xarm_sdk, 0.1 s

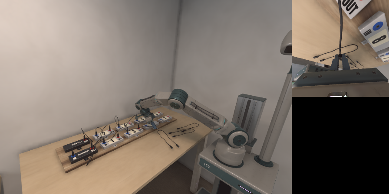R 186 -507 87, -42 33 -84, -62 -78 1, 10. Base. Camera 912 185 646, -63 -71 -30, -76 65 4
arm.set_servo_cartesian([185.7, -507.4, 86.8, 179.4, 32.5, -38.8])
arm.set_gripper_position(78)
base.move(0.0, 0.0, 0.0)

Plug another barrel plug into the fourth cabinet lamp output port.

arm.set_servo_cartesian([195.0, -538.6, 109.7, 179.4, 23.1, -40.3])
arm.set_gripper_position(0)
base.move(0.2, 0.0, 0.0)
